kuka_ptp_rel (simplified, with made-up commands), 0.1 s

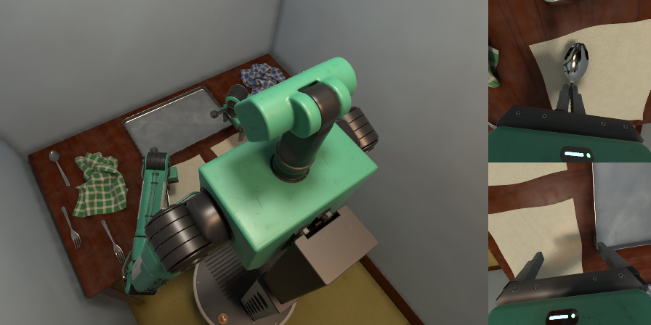R joints 17 21 -28 106 28 -109 -56, 499 -197 912, 0 0 -100, 100 0 0, 110. L joints 7 20 -31 110 22 -103 14, 432 168 855, 0 -1 -100, -38 -93 1, 6. Torso joints 808. Base. Camera -109 282 1996, 36 -34 -87, -57 -82 9

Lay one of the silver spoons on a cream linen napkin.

L: PTP_REL {A1 0.51, A2 0.25, A3 -0.69, A4 -0.17, A5 0.49, A6 0.09, A7 -1.42}
L: GRIP(0.0)
